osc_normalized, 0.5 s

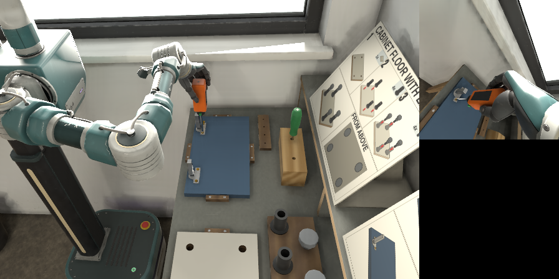R 442 150 193, 32 -2 -95, -2 100 -3, 36, tips 16 19 124, 20 70 125, 4 70 125, -12 70 122, -28 68 110. Base. Camera 608 -721 851, -11 70 -70, 99 10 -6

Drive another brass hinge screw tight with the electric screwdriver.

[0.000, 0.000, 0.000, 0.000, 0.000, 0.000, 0.57, 0.000, 0.000, 0.000, 0.000, 0.000, 0.000, 0.000, 0.000, 0.000, 0.000, 0.000, 0.000, 0.000, 0.000, 0.000, 0.000, 0.000, 0.000]
